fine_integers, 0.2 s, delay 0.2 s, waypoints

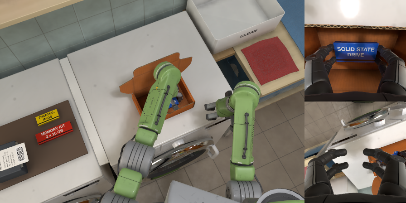R 479 -209 119, 14 11 -98, -3 99 11, 34, tips 19 -25 130, 18 25 130, -18 25 130, -18 -25 130. L 581 -14 23, 0 0 -100, -34 94 0, 106, tips 18 62 147, 18 -60 147, -18 -59 147, -18 62 147. Base. Camera 89 81 1274, 37 -3 -93, -8 -100 0
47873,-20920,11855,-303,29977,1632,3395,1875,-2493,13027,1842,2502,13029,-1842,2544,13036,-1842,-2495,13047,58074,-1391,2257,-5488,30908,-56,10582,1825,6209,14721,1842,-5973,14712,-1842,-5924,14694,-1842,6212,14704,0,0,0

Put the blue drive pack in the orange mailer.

47869,-20851,11865,-319,29963,1579,3397,1874,-2480,12977,1842,2475,13056,-1842,2605,13067,-1842,-2418,13075,58043,-1385,2181,-5491,30895,72,11267,1825,6721,14711,1842,-6495,14697,-1842,-6507,14680,-1842,6743,14695,15,-47,0
